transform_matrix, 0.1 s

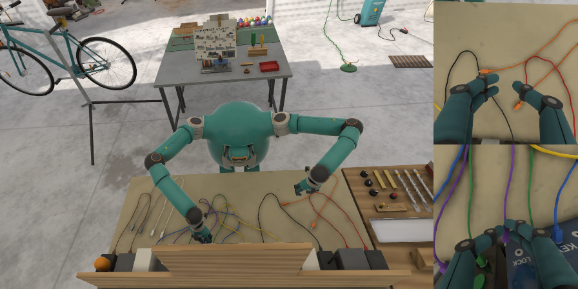R 575 -189 908, 9 4 -100, 28 96 6, 2, tips 0 -11 144, 12 5 146, -12 12 147. L 372 310 994, -22 -5 -97, -1 100 -5, 22, tips 0 20 145, 12 -19 146, -12 -19 146. Base. Camera 974 -5 2038, -67 -9 -74, -2 99 -10
right matrix: -0.956 0.280 0.089 0.575 0.284 0.958 0.037 -0.189 -0.075 0.060 -0.995 0.908; gripper: 0.002; thumb: 0.000 -0.011 0.144; index: 0.012 0.005 0.146; middle: -0.012 0.012 0.147
left matrix: -0.975 -0.010 -0.221 0.372 0.001 0.999 -0.049 0.310 0.221 -0.048 -0.974 0.994; gripper: 0.022; thumb: 0.000 0.020 0.145; index: 0.012 -0.019 0.146; middle: -0.012 -0.019 0.146
base: 0.000 0.000 0.000

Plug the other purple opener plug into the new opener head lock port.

right matrix: -0.831 0.547 0.103 0.565 0.550 0.835 -0.001 -0.198 -0.086 0.056 -0.995 0.911; gripper: 0.000; thumb: 0.000 0.005 0.137; index: 0.012 -0.010 0.138; middle: -0.012 -0.005 0.139
left matrix: -0.975 -0.010 -0.220 0.372 0.001 0.999 -0.049 0.310 0.220 -0.048 -0.974 0.995; index: 0.012 -0.020 0.147
